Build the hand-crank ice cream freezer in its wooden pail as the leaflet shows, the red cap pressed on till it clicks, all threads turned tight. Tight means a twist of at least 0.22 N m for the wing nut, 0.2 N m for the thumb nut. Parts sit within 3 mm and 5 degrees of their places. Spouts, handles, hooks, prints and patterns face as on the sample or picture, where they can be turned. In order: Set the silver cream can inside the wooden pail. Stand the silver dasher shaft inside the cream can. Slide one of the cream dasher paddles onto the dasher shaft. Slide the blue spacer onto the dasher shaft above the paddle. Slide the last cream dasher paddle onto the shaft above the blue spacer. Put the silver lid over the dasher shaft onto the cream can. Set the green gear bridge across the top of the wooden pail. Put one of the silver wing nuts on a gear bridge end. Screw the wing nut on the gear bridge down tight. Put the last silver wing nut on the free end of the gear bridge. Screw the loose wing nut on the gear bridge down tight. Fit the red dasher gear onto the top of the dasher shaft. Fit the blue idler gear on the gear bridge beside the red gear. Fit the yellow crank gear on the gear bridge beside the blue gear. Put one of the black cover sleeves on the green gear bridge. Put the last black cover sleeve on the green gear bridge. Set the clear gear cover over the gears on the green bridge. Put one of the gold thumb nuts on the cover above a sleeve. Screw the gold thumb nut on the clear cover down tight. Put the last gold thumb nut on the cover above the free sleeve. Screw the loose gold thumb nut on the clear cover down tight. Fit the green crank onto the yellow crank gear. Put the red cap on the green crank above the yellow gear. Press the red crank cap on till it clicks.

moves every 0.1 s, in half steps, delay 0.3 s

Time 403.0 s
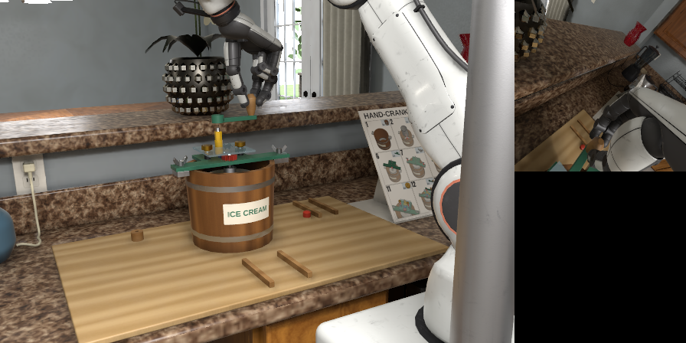C514 R497529546502600499574499567014t521549676i534586678m509583678r486561579l469560572e539476440

R498514507490500495500
R503514501497500497500
R503508497
R503504497
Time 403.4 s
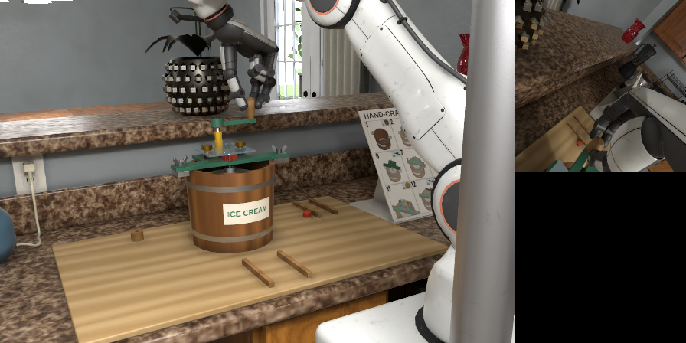C514 R496531548507599492575500566014t521549676i534586678m509583678r486561579l469560572e534483447

R503502497
R505500496
R504500494
R506500493501500502500
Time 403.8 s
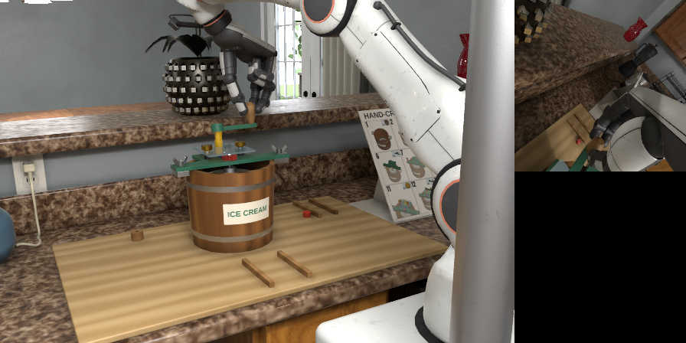C514 R496533547508599491575500566014t521549676i534586678m509583678r486561579l469560572e534483447

R505498492506500504500
R506498489513500506500
R507500491516500509500
R508500493516500509500
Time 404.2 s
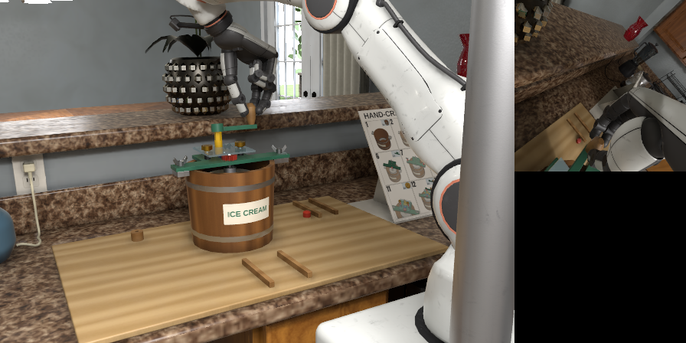C514 R497534546506600493575500566014t522549676i534586678m509583678r486561579l469560572e536480444

R505500496
R503498497503500503500
hold
hold
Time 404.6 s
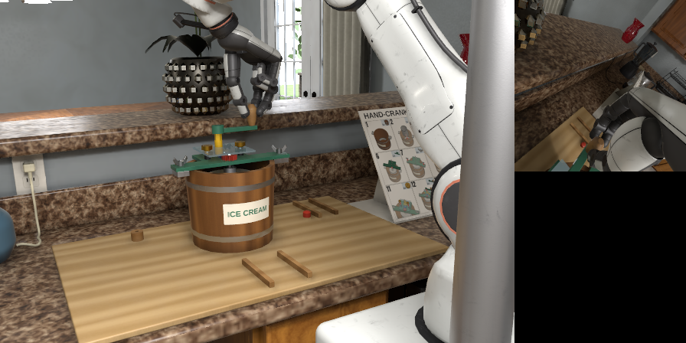C514 R497534545501600503575497566014t522549676i534586678m509583678r486561579l469560572e540474437

hold
R502498499
R502500499
R504504499
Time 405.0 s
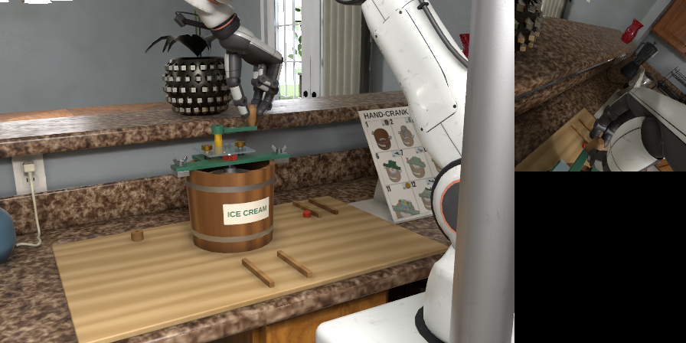C514 R497534545500600503575498566014t522549676i534586678m509583678r486561579l469560572e541473437

R504506499
R502508499
R502508499
R503508497
R503508497
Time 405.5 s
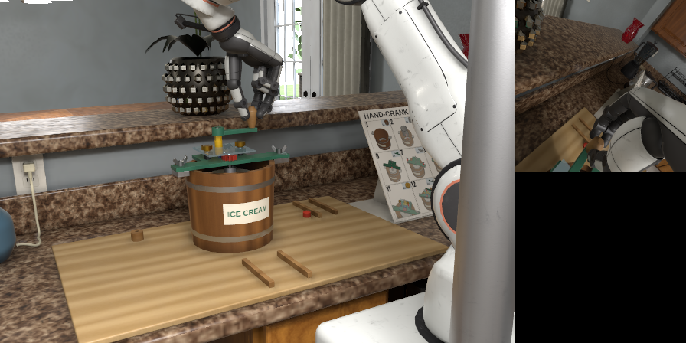C514 R497536545500600503575498566014t522549676i534586678m509583678r486561579l469560572e541473437

R502508499
hold
hold
hold
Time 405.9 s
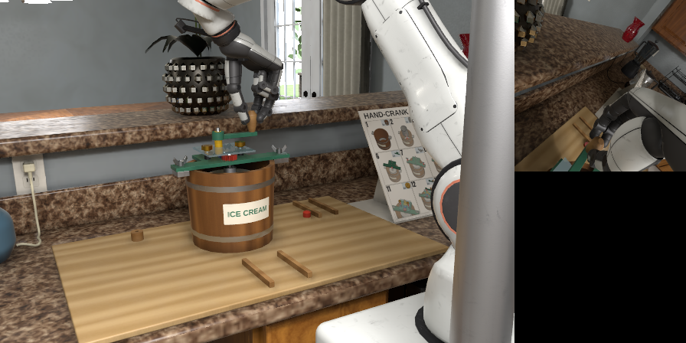C514 R497539545500600503575498566014t521549676i534586678m509583678r486561579l469560572e541473437

R503498497500502500500
R504498494500504500500
R504498494500506500500
R504498494500506500500
hold
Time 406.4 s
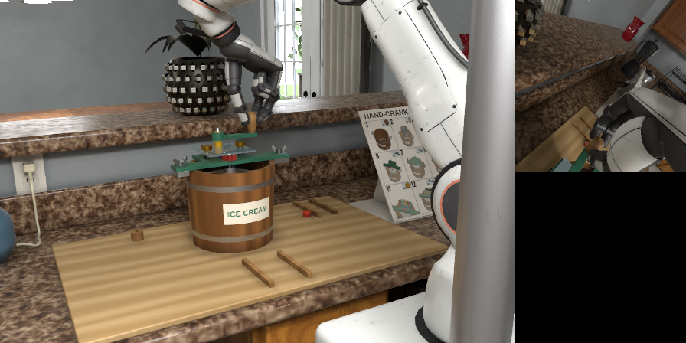C514 R497538545500600503577498564014t521549676i534586678m509583678r486561579l469560572e541473437

hold
Rt502517495i498488496m500492496
Rt501506499i499496499m500497499
Rt500499500i500501500m500501500
Rt500499500i500502500m500501500
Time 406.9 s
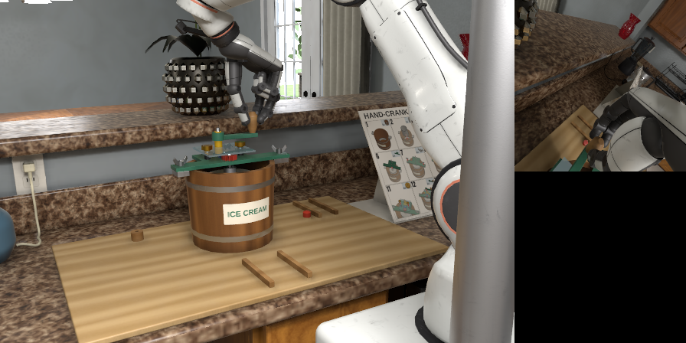C514 R497538545500600503578498563016t522548677i534587679m509584678r486561579l469560572e540474437

Rt500498500i500502500m500502500
Rt500498500i500502500m500502500
Rt500495500i499505500m500506500r500499502l500499502
Rt500493500i499507500m500510500l500500504
Rt500494500i499505500m500507500r500497508l500498505
Ri500501500m500503500r500498505l501497508
Rr500496506
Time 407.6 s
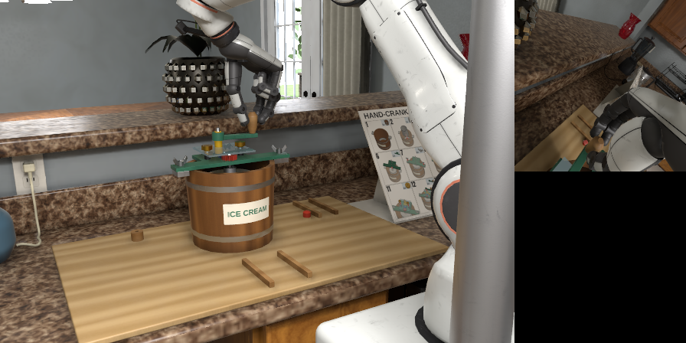C514 R497539545501600503578498563025t521544677i534592679m509589678r486560580l468559573e540474437

Rt500499500r500497505l501500504
Rl501500502
Rr500500503l501500502
Rr500501502
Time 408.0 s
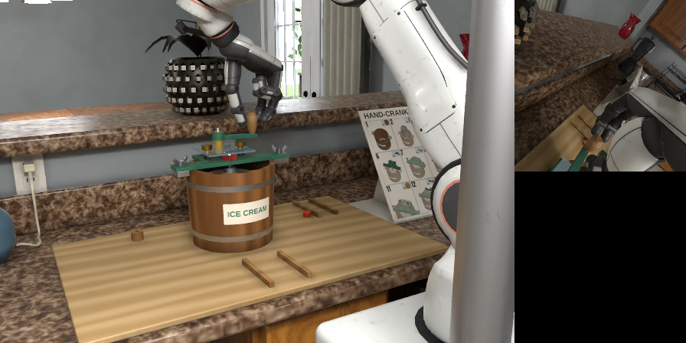C514 R497539545501600503578498563034t521539677i534594679m509595678r486556588l469556582e540474437

Rl500499502
R504496499r500501502
hold
hold
Rl501500500
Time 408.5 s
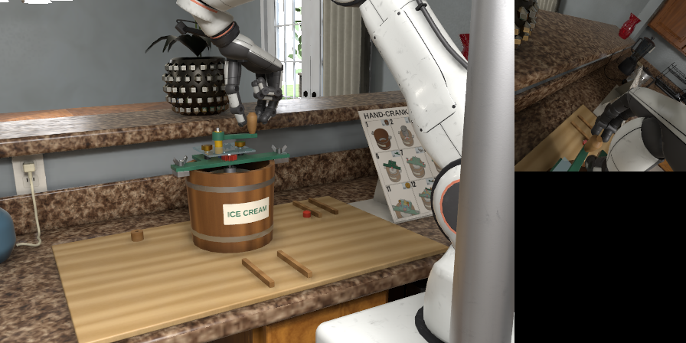C514 R497538545501600503578498563034t521539677i534594679m509595678r486556593l469555585e540474437

hold
Rt500503500i500495499m500497500
Rt500505500i500493499m500495500
R502500499m500495500
Rt500504500i500501500m500495500
Rt500504500i500502500m500495500
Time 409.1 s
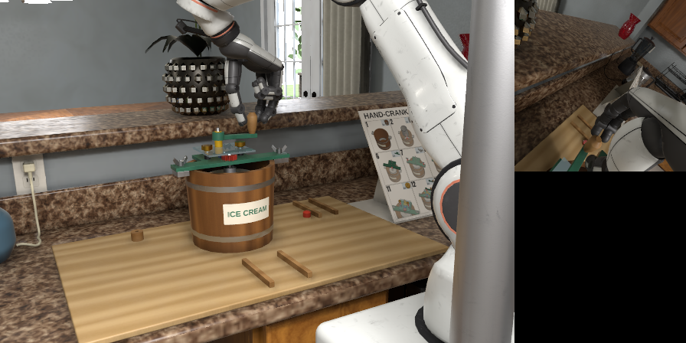C514 R498538545501600503578498563029t521541677i534591678m509592678r486557594l470555585e540474437

Rt500504500m500494500
Rt500504500m500499500
Rt500499500m500498499
Rt500501499i500499500
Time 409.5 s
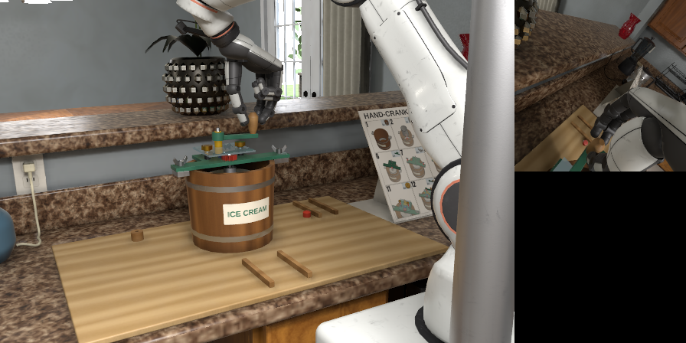C514 R497538545501600503578498563021t521547677i534591678m509586679r486557594l470555585e540474437

Rt500500499i500499500m500499500
Rt500499500i500501500m500501500
Rt500498500i500503500m500502500
Rt500497501i500504500m500502500
Rt500497500i500503500m500503500
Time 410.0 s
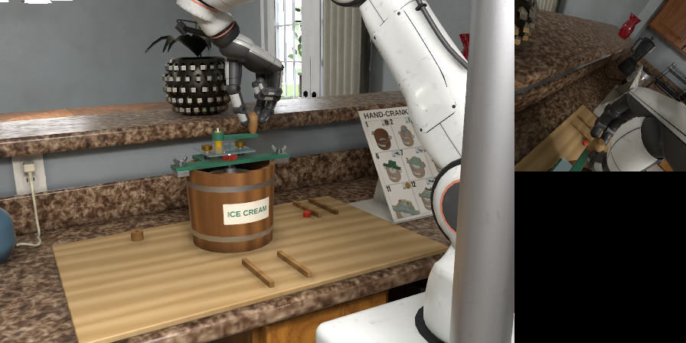C514 R497538545501600503578498563021t521546676i534590678m509587679r486557594l470555585e540474437

Rt500494500i500505500m500507500
Ri500502500m500506500
Ri500500501m500503499
Ri500498500
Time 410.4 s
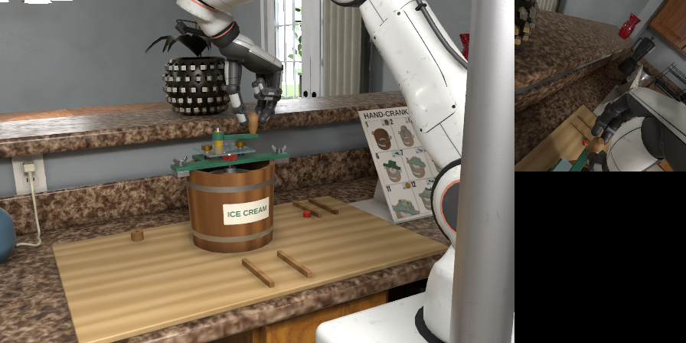C514 R497538545501600503578498563032t521541676i534596678m509593679r486557594l470555585e540474437

Ri500498500
hold
hold
hold
R503496497
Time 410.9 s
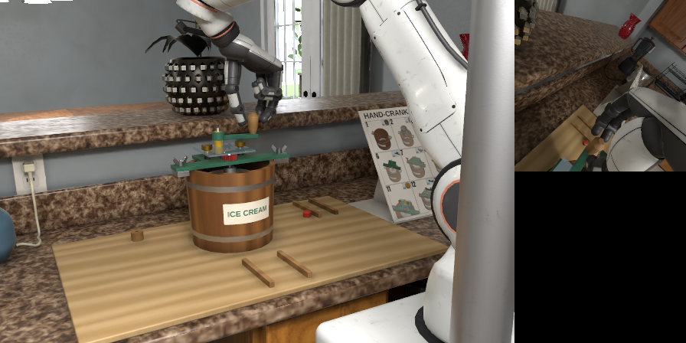C514 R497538545501600503578498563034t521539676i534594678m509594678r486557594l470555585e540474437

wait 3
R502492499
R502482499
R502470499
R502462499
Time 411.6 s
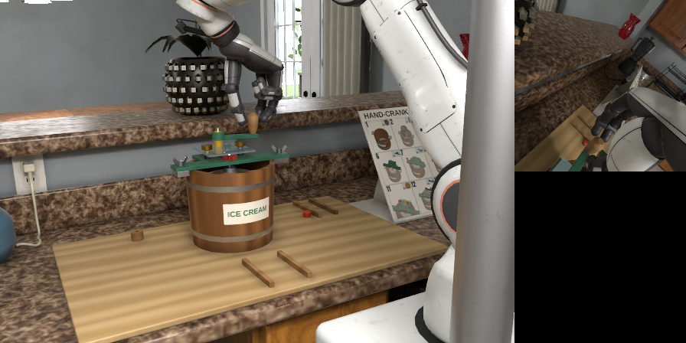C514 R497537545501600503578498563034t521539676i534594678m509594678r486557594l470555585e540474437

R504466499
R504478499
R502488499
hold
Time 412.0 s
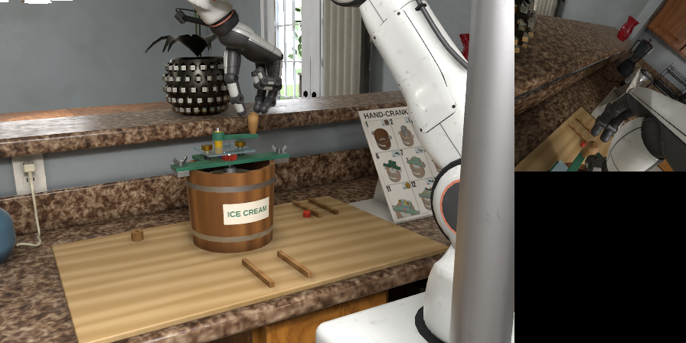C514 R497531545500600503578498563034t521539676i534594678m509594678r486557594l470555585e540474437

hold
hold
hold
Rt500494502i499508502m499495497
Rt500478504i497525504m498478480
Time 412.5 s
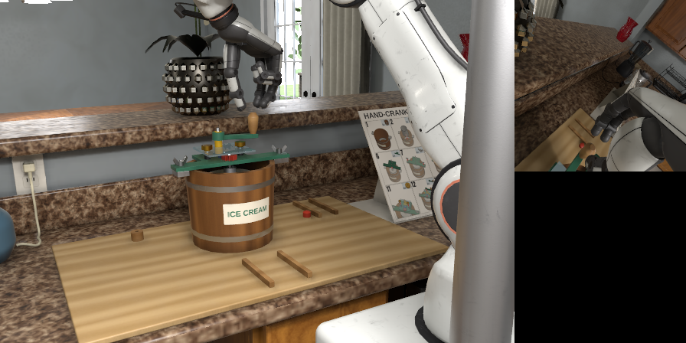C514 R497530545501600503578498563034t521539676i534594678m509594678r486557594l470555585e540474438

Rt500463502i493540501m498470457
Rt501459498i494541497m500474444
Rt500467495i492527495m501489456
Rt500481496i494514496m502500474
Rm501501488
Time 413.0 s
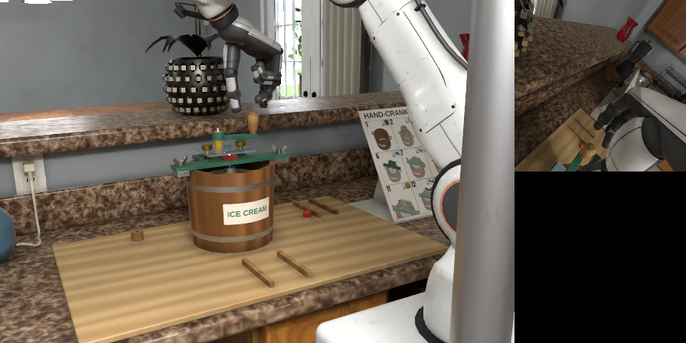C514 R497530545501600503578498563074t521503679i528635680m507563633r486557594l470555585e540474438

hold
Rm500500498
R506498498500498500500t500504501i499496501
R508494499500494500500t500509502i499490502
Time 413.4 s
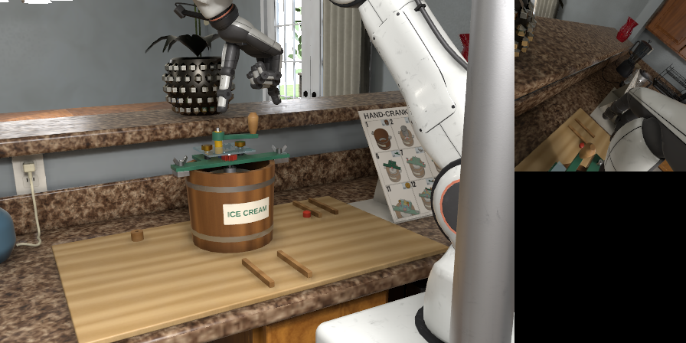C514 R497530545501600503578498563099t521484675i522648676m509562607r486557594l470555585e540474438

R513490499500488500500t500513501i500490501
R518484502500480500500t500513500i500488500
R523482504500474500500t500510500i500489500
R526482505501472502500t500510500i500488500
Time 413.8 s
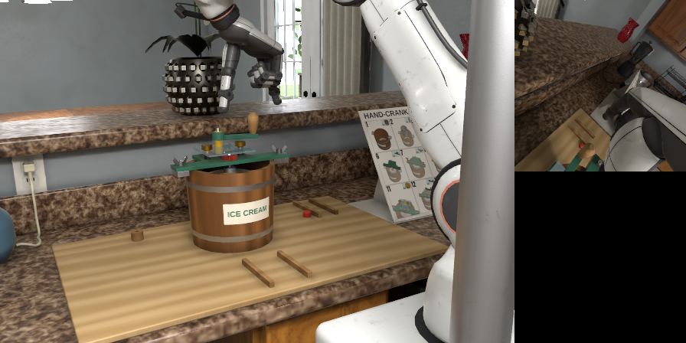C514 R498529545501600503575498566085t521493677i521639678m509562606r486557594l470555585e542472436

R527486504501470502500t500512500i500487500
R530490506500470500500t500511500i500488500
R531496507500470500500t500510500i500488500
R531502507501472502500t500510500i500488500
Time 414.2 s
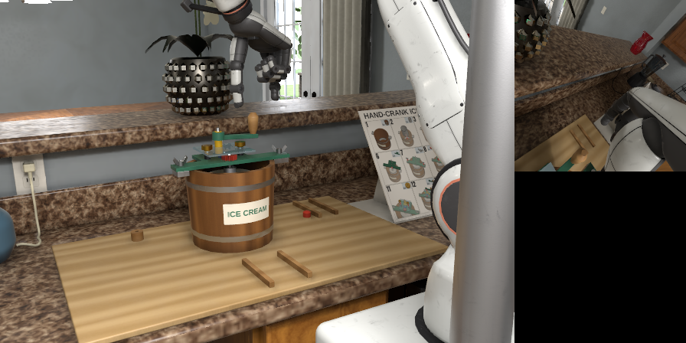C514 R503526546500600503561498579067t521506677i521625678m509562606r486557594l470555585e549467431

R531510509501472502500t500509500i500488500
R531514509500470500500t500509500i500488500
R531520509500470500500t500510500i500489500
R533528507501472502500t500510500i500495500
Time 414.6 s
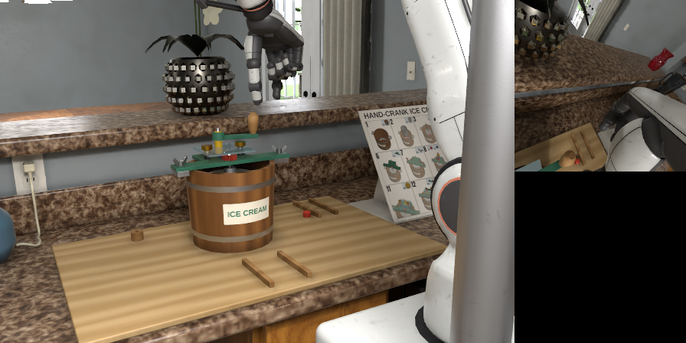C514 R509526548500600502542499591045t521519677i521610678m509562606r486557594l470555585e556464426

R533536507503472501500t500505500i500499500
R533544509502470499500t500504499i500493499m500500499r500501499l500500499
R531552509500470500500t500501500i500499500r500501500
R531560507501472502500t500502500i500499500
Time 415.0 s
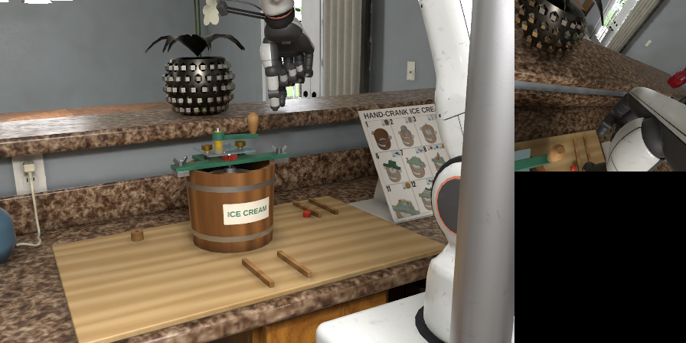C514 R516533550500600501517499599028t521531677i522599678m509562606r486557594l470555585e561462423

R530568506501472502500t501511498i501492498m500500498r499500498l500500498
R528578506500472500500t500503500i499500500m500500501r499500501l500500501
R526582507500474500500t500505499i500495499m500500499r499500500l501500500
R524586506501476502500t499496501i499505501m500500502r500500502l500500501
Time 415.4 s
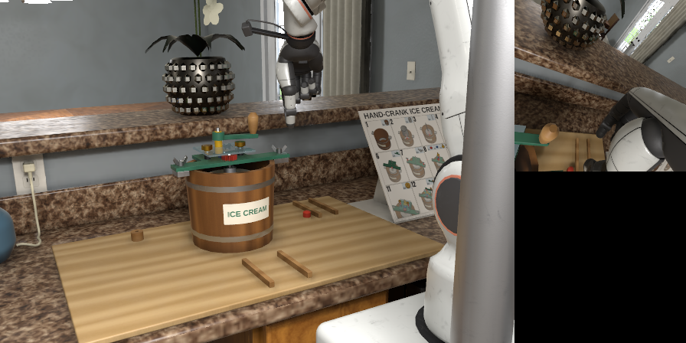C514 R522545552500600501497499600025t521533677i522597678m509562605r486557593l470555584e564462423

R523586504501476502500
R520586503500478500500
R519584504500478500500l501500500
R519584504501478502500
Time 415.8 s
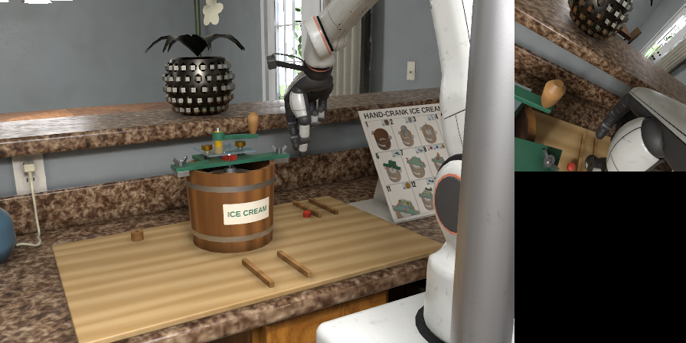C514 R527563554500600500477500597019t521538676i522595678m509562605r486557594l470555584e565464429

R516582502501480502500
R511572500501486502500
R508556499501490502500
R504534499
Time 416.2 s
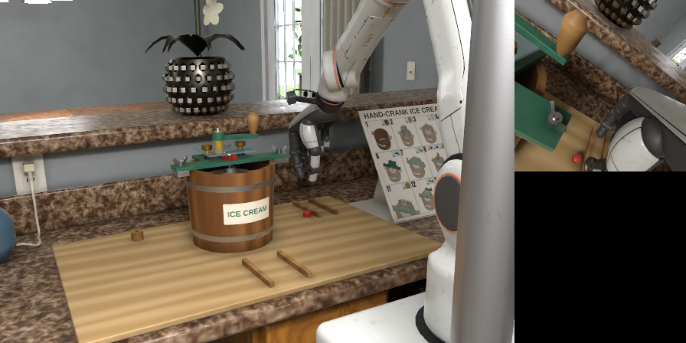C514 R531581555500600500461500592023t521535677i522597678m509562606r486557594l470555585e566468439

R502518499
R501508497
hold
hold
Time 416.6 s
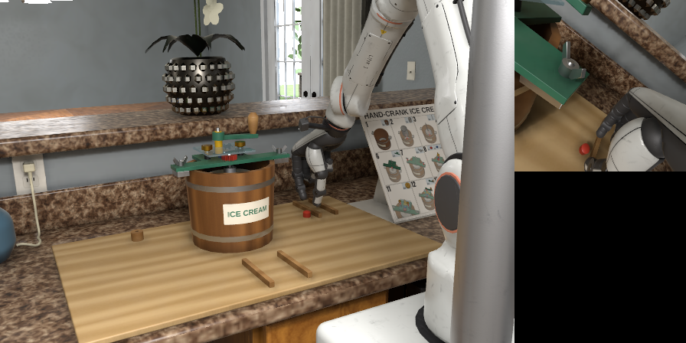C514 R532592555500600500455500589023t521535677i522597678m509562606r486557594l470555585e566470443

hold
hold
R499498498
R497498499
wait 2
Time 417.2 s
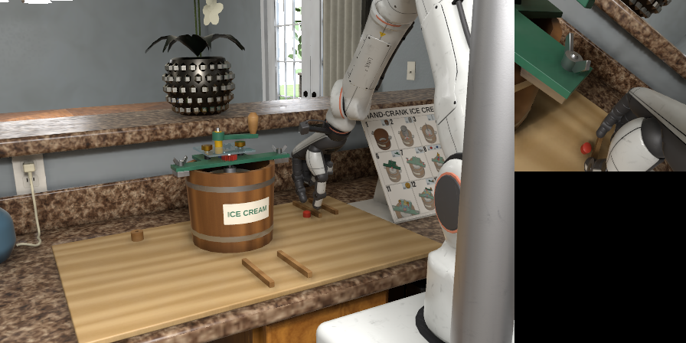C514 R532593555500600500455500589023t521535677i522597678m509562606r486557594l470555585e566470443

hold
R499500496
R497504497
R495508498
R496510500
R496508500
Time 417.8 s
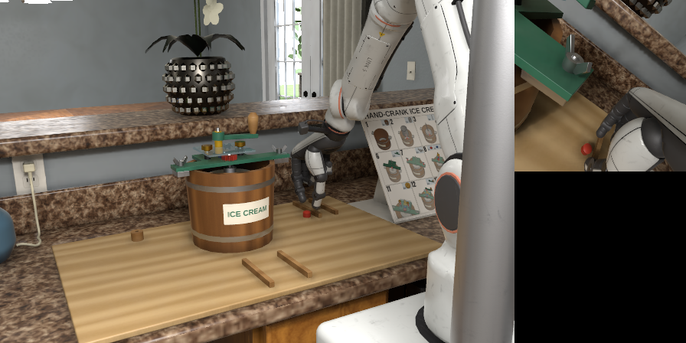C514 R531594555500600500455500589023t521535677i522597678m509562606r486557594l470555585e565470444

R499508498502500499500
R501510497
R501510497
R499510498
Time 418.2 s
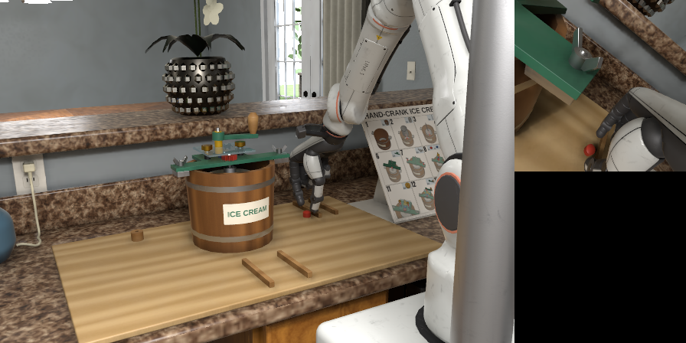C514 R531596556500600500455500589023t521535677i522597678m509562606r486557594l470555585e565471445

R499510498
R499508498
R501508497500500500500
R501510497
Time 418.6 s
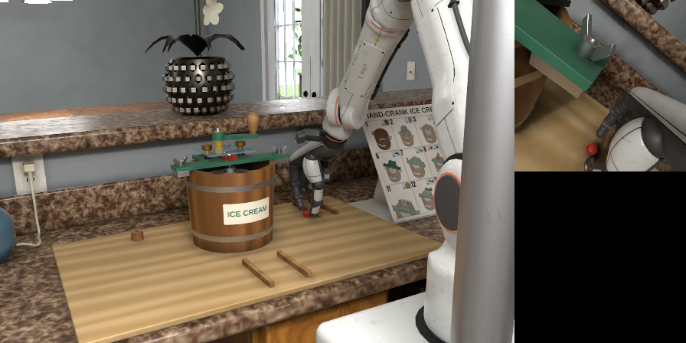C514 R530599555500600500455500589023t521535677i522597678m509562606r486557594l470555585e564472446

R501498497
hold
hold
hold
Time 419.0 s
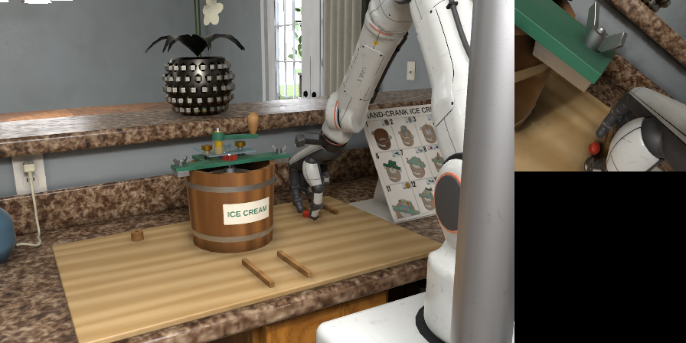C514 R530600555500600500455500589023t521535676i522597678m509562606r486557594l470555585e564472447

hold
Rt500501500
hold
Rt500505500i499496500
hold
Rt500505500i500495500
Rt500504500i500495500
Rt500504500i501494500
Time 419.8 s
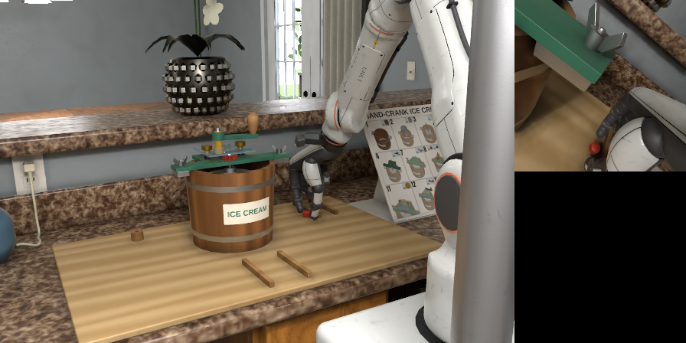C514 R530600555500600500455500589019t521538677i521596678m509562606r486557594l470555585e564472447

Rt500504500i501494500
Rt500504500i501494500
Rt500504500i500494500
Rt500504500i500494500
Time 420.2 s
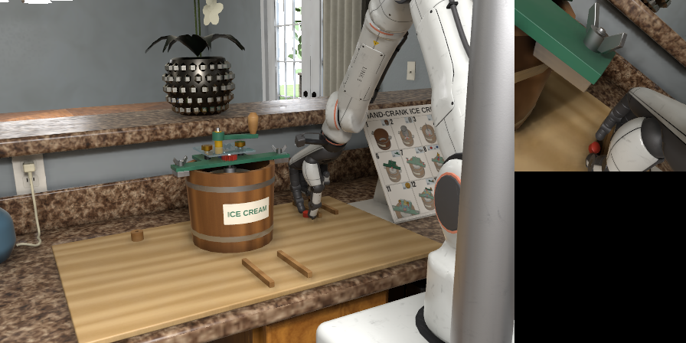C514 R530599555500600500455500589011t521543677i522590678m509562606r486557594l470555585e564472446

R502500499t500504500i501494500
Rt500503499i501495498m500500499r500500499
Rt500508497i501492496m500500496r500500496l500501497
Rt501513496i502488495m500499495l501500496
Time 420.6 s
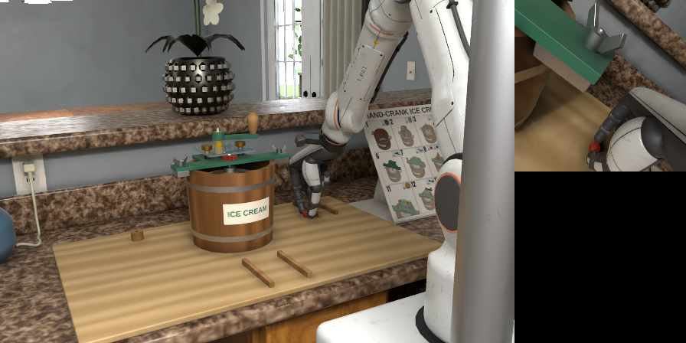C514 R530599555500600500455500589005t521547677i522584679m509562606r486557594l470555585e564472447

Rm500500495r500500496l501501496
Rm500500495r500500496l501501496
Rm500500495r500500496
Rm500500496r500501496l500501497
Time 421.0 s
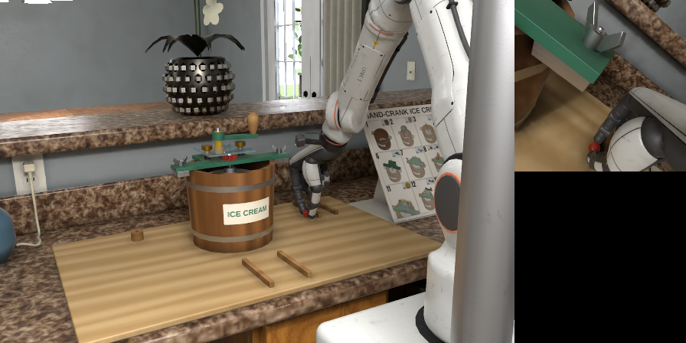C514 R530600555500600500455500589004t521547676i523583678m509561601r486557590l470556581e564472447

Rm500500496r500501496l500501497
Rm500500496r500501496l500501497
R499492498m500500496r500501496l500501497
R501482497m500500496r500501497l500501497
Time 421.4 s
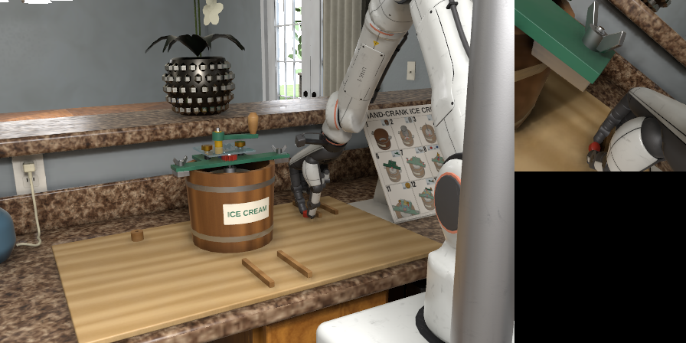C514 R530600555500600500455500589004t521547676i523583678m509562596r486558586l470557577e564472447

R499462498
R497442497m500502498r499502498
R489424494
R479408489
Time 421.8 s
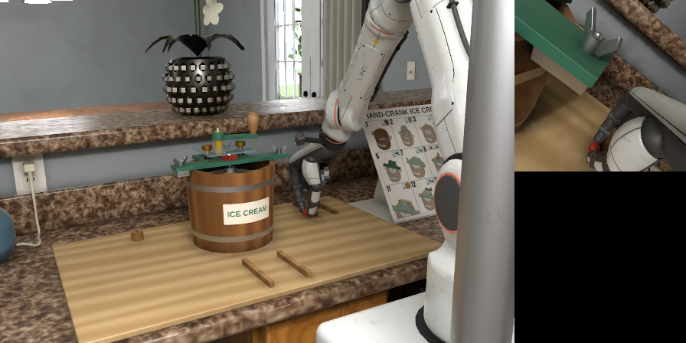C514 R530596555500600500455500589004t521547676i523583678m509562591r486559581l469559573e565471445

R474400489
R472398489
R472400487
R470400488
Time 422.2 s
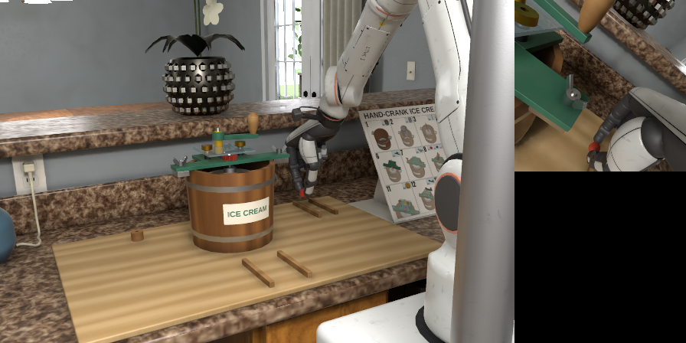C514 R526577554500600501455499589005t521547676i523583678m510564590r486560580l469559573e565466435

R469400486
R469400486
R465402486498502501500
R460404485
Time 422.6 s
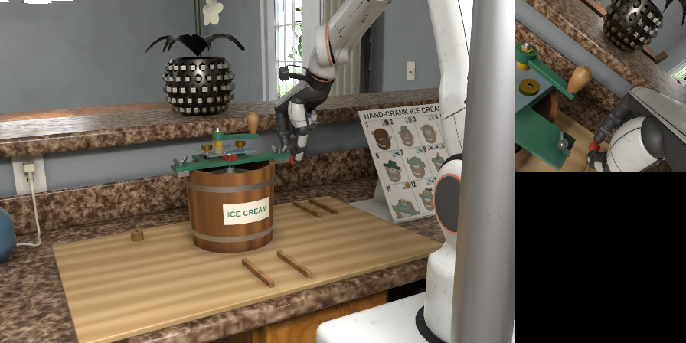C514 R519555552500600501455499589005t521547676i523583678m510564590r486560580l469559573e565463427

R454408481
R449412479t502512496i501490497m500500499r500501499
R437428475500500500500
R422450470
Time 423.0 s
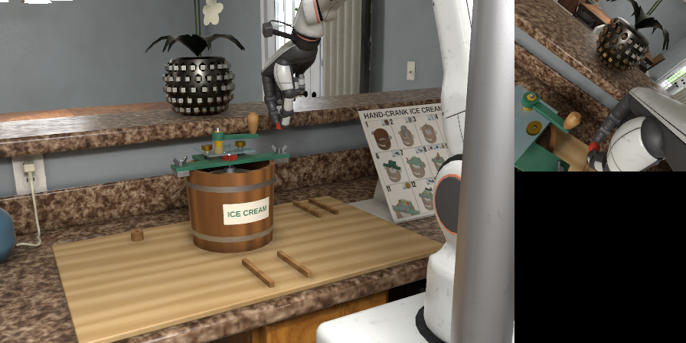C514 R512537549500600501456500590005t521547676i523583678m510564590r486560580l469559573e564461423

R414484465500502500500
R412514465
R419534469
R432544473498500501500
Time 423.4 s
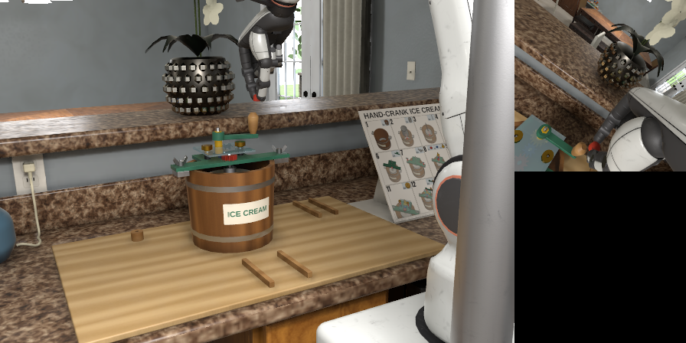C514 R496523543500600501457499590005t522548676i522584678m510564589r486561580l469559572e560462422

R456542480
R481534490501500502500
R499518496
R501504497
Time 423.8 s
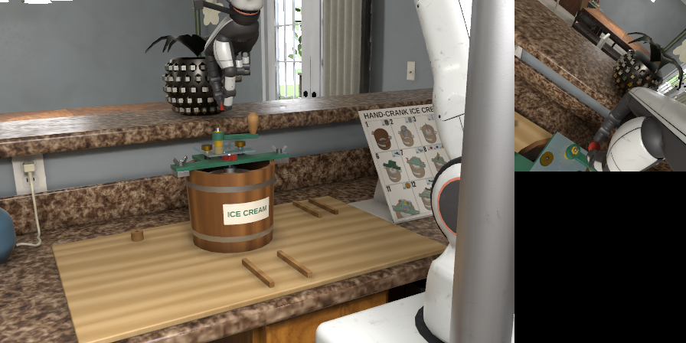C514 R478532537501600500458501591005t522548676i522584678m510564589r486561580l469559572e555463424

hold
hold
hold
R504498499
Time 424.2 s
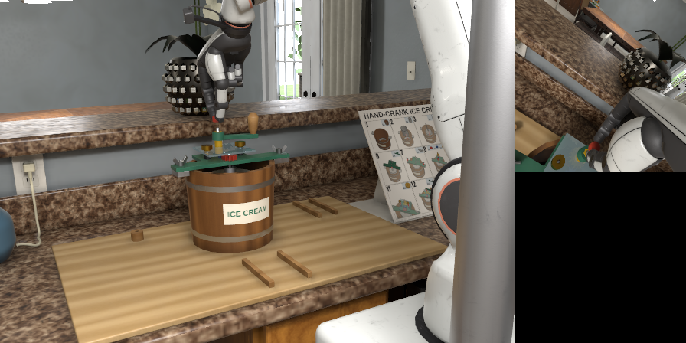C514 R477535537500600500458500591005t522548676i522584678m510564589r486561580l469559572e555463423

hold
R506498498
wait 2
R504498499
R504500499t500511497i502489497
